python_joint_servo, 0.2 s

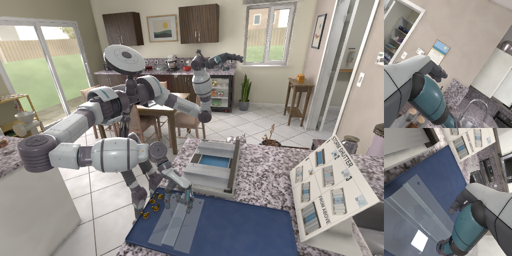R joints 112 64 -100 114 39 -66 37, 744 -366 73, 15 -47 -87, 95 30 0, 47, tips 21 12 153, 21 103 155, 9 55 93. L joints 72 33 8 135 17 -95 83, 654 373 563, 90 -35 -24, -42 -85 -33, 119, tips 21 14 152, 30 -130 154, 6 -130 154. Torso joints 479. Base. Camera 1141 -798 731, -52 74 -44, 83 56 -5
right.servo_j([1.957, 1.115, -1.746, 1.987, 0.685, -1.158, 0.644])
right.gripper.move(0.047)
right.move_thumb(0.021, 0.012, 0.153)
right.move_index(0.021, 0.103, 0.155)
right.move_middle(0.009, 0.055, 0.093)
left.servo_j([1.263, 0.579, 0.140, 2.350, 0.303, -1.664, 1.446])
left.gripper.move(0.119)
left.move_thumb(0.021, 0.014, 0.152)
left.move_index(0.030, -0.130, 0.154)
left.move_middle(0.006, -0.130, 0.154)
torso.move(0.479)
base.move(0.000, 0.000, 0.000)

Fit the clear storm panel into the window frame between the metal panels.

right.servo_j([1.940, 1.111, -1.750, 1.987, 0.653, -1.160, 0.664])
right.gripper.move(0.046)
right.move_index(0.021, 0.104, 0.154)
right.move_middle(0.009, 0.054, 0.092)
left.servo_j([1.266, 0.580, 0.140, 2.350, 0.304, -1.665, 1.446])
